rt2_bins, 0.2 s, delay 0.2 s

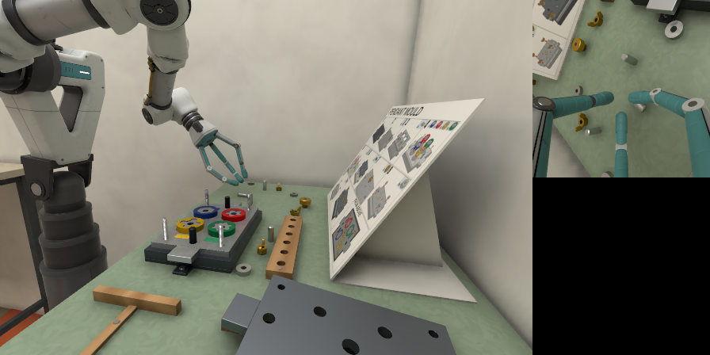R 480 130 875, 69 -10 -72, -71 11 -69, 21, tips 0 -17 200, 15 9 200, -15 9 200. Base. Camera 700 -579 1066, -19 95 -24, 98 20 2

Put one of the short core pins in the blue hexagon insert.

0 128 128 128 128 128 128 224 128 128 128 128 128 128 128 128 128 128 128 128
